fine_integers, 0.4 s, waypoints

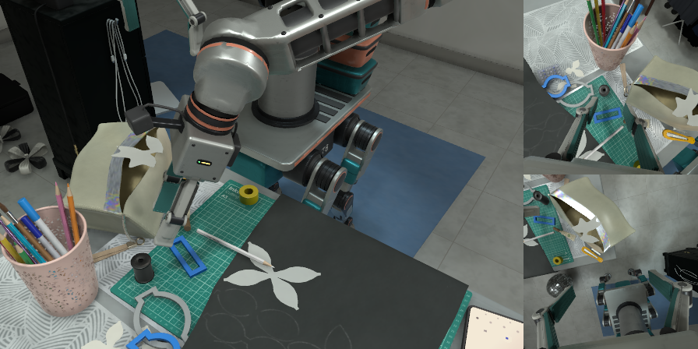R 493 41 223, 0 0 -100, 0 -100 0, 144. L 724 250 101, 30 -29 -91, -68 -73 1, 56. Camera 1041 653 619, -61 -44 -66, -59 81 0
49327,4130,22337,31414,-8,9,14387,72376,24989,10136,27203,-10699,5834,5551

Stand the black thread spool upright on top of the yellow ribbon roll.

49338,4138,22380,31419,-7,-3,14393,76060,24514,8609,26745,-11152,6431,5551
